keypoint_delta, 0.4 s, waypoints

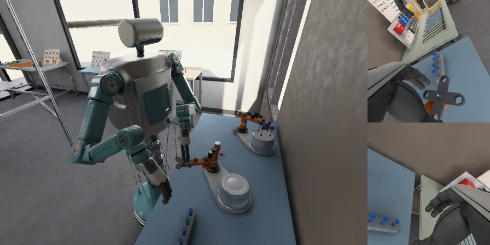R -100 538 408, 0 100 0, 70 0 -72, 59, tips 15 10 124, 21 84 125, 4 84 126. L -16 628 705, -1 100 -2, -13 1 99, 81, tips 15 -1 124, 21 -97 125, 4 -97 125. Base. Camera 852, -1 53 85, 100 3 0

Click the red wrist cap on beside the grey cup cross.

R500500501497500502503500496t500499500i500500500m500500500 L526494591499499468504501538t500484500i500520500m500519500 B500500500
